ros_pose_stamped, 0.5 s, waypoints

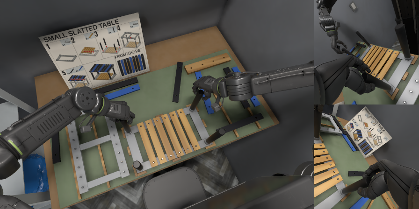R 441 -178 200, -2 -2 -100, 94 35 -2, 26, tips 14 18 104, 20 57 106, 5 57 105, -9 36 47, -18 35 43. L 440 140 200, 0 2 -100, 30 95 2, 28, tips 12 -18 105, 20 -59 106, 4 -58 105, -8 -35 49, -18 -34 44. Base. Camera 211 103 847, 35 -15 -92, -35 -94 2
right_pose: {position: {x: 0.4412, y: -0.1782, z: 0.1997}, orientation: {x: -0.569, y: -0.822, z: 0.013, w: 0.002}}
right_gripper: {position: 0.0264}
right_thumb: {thumb_x: 0.0143, thumb_y: 0.0179, thumb_z: 0.1041}
right_index: {index_x: 0.0196, index_y: 0.0565, index_z: 0.1057}
right_middle: {middle_x: 0.0049, middle_y: 0.0571, middle_z: 0.1052}
right_ring: {ring_x: -0.0086, ring_y: 0.0361, ring_z: 0.0469}
right_little: {little_x: -0.0182, little_y: 0.0347, little_z: 0.0431}
left_pose: {position: {x: 0.4405, y: 0.1399, z: 0.1999}, orientation: {x: -0.152, y: -0.988, z: -0.008, w: 0.002}}
left_gripper: {position: 0.0277}
left_thumb: {thumb_x: 0.0118, thumb_y: -0.0179, thumb_z: 0.1047}
left_index: {index_x: 0.0204, index_y: -0.0586, index_z: 0.1057}
left_middle: {middle_x: 0.0044, middle_y: -0.0578, middle_z: 0.1055}
left_ring: {ring_x: -0.0083, ring_y: -0.0346, ring_z: 0.0485}
left_little: {little_x: -0.0181, little_y: -0.0335, little_z: 0.0440}
base: {forward: 0.0000, left: 0.0000, turn_left: 0.000}

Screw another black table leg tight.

right_pose: {position: {x: 0.4432, y: -0.1779, z: 0.2011}, orientation: {x: -0.145, y: -0.989, z: 0.006, w: 0.000}}
right_gripper: {position: 0.0258}
right_thumb: {thumb_x: 0.0145, thumb_y: 0.0182, thumb_z: 0.1041}
right_index: {index_x: 0.0196, index_y: 0.0559, index_z: 0.1054}
right_middle: {middle_x: 0.0049, middle_y: 0.0555, middle_z: 0.1049}
right_ring: {ring_x: -0.0079, ring_y: 0.0348, ring_z: 0.0480}
right_little: {little_x: -0.0179, little_y: 0.0347, little_z: 0.0432}
left_pose: {position: {x: 0.4424, y: 0.1392, z: 0.1999}, orientation: {x: 0.300, y: -0.954, z: -0.001, w: 0.003}}
left_gripper: {position: 0.0273}
left_thumb: {thumb_x: 0.0124, thumb_y: -0.0190, thumb_z: 0.1047}
left_index: {index_x: 0.0203, index_y: -0.0587, index_z: 0.1057}
left_middle: {middle_x: 0.0055, middle_y: -0.0585, middle_z: 0.1055}
left_ring: {ring_x: -0.0082, ring_y: -0.0339, ring_z: 0.0534}
left_little: {little_x: -0.0181, little_y: -0.0328, little_z: 0.0463}
base: {forward: 0.0002, left: 0.0003, turn_left: 0.000}
